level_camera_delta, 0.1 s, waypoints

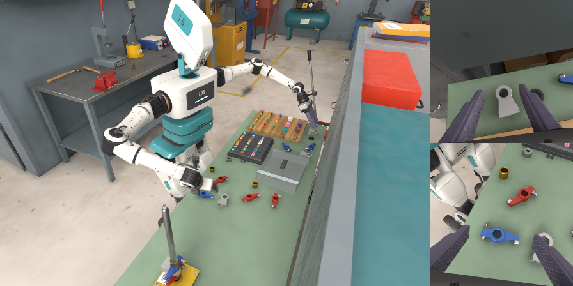R -54 842 825, 14 81 57, 97 0 -24, 112. L 645 841 1399, 51 81 -29, -49 0 -87, 63. Base. Camera 917, 0 58 82, 100 0 0

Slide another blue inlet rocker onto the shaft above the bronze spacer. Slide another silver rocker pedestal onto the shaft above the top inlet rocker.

R504533516500500500500 L511534491 B500500500
